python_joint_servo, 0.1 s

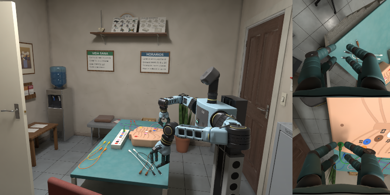R joints 115 94 -113 139 85 -107 58, 288 -369 144, -13 -23 -96, 97 -25 -7, 16, tips 18 -18 130, 19 15 130, -19 16 130, -19 -15 130. L joints 117 73 -119 120 -88 64 -7, 465 257 148, 27 -20 -94, 58 -75 32, 23, tips 19 19 131, 19 -20 131, -19 -20 131, -19 19 131. Torso joints 684. Base. Camera 650 1183 693, -12 -97 -19, -99 12 2
right.servo_j([1.999, 1.647, -1.972, 2.421, 1.492, -1.870, 1.014])
right.gripper.move(0.016)
right.move_thumb(0.018, -0.018, 0.130)
right.move_index(0.019, 0.015, 0.130)
right.move_middle(-0.019, 0.016, 0.130)
right.move_ring(-0.019, -0.015, 0.130)
left.servo_j([2.051, 1.278, -2.083, 2.089, -1.528, 1.125, -0.118])
left.gripper.move(0.023)
left.move_thumb(0.019, 0.019, 0.131)
left.move_index(0.019, -0.020, 0.131)
left.move_middle(-0.019, -0.020, 0.131)
left.move_ring(-0.019, 0.019, 0.131)
torso.move(0.684)
base.move(0.000, 0.000, 0.000)

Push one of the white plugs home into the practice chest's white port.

right.servo_j([2.024, 1.630, -1.943, 2.401, 1.539, -1.883, 0.642])
right.gripper.move(0.023)
right.move_thumb(0.018, -0.020, 0.131)
right.move_index(0.019, 0.020, 0.131)
right.move_middle(-0.019, 0.020, 0.131)
right.move_ring(-0.019, -0.020, 0.131)
left.servo_j([2.015, 1.241, -2.125, 2.052, -1.551, 0.951, -0.324])
left.move_thumb(0.019, 0.020, 0.131)
left.move_ring(-0.019, 0.020, 0.131)
